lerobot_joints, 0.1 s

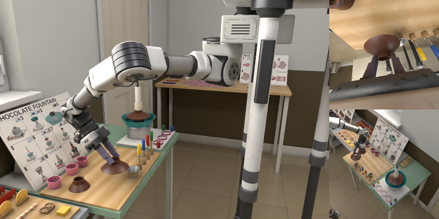R joints -58 101 123 96 60 91 -28, 592 153 112, -63 -3 -77, 4 -100 0, 37. Torso joints 674. Base. Camera 176 947 562, 26 -92 -29, -96 -27 0
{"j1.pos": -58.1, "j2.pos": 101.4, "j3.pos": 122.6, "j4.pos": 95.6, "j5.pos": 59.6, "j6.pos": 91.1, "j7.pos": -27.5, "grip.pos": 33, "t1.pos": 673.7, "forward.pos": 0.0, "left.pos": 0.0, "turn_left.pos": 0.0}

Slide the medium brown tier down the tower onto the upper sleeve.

{"j1.pos": -58.0, "j2.pos": 103.3, "j3.pos": 120.6, "j4.pos": 97.0, "j5.pos": 56.8, "j6.pos": 91.9, "j7.pos": -30.2, "grip.pos": 22, "t1.pos": 673.8, "forward.pos": 0.0, "left.pos": 0.0, "turn_left.pos": 0.0}
